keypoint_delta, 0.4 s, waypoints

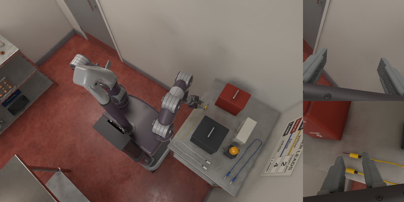R 259 1332 529, 70 71 0, -24 24 -94, 33. L -480 1096 803, 11 26 96, 96 -28 -4, 94. Base. Camera 1451, -9 91 40, 99 10 0

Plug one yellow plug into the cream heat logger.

R531537485474504549523485545 L500500500499500499499500499 B500500500
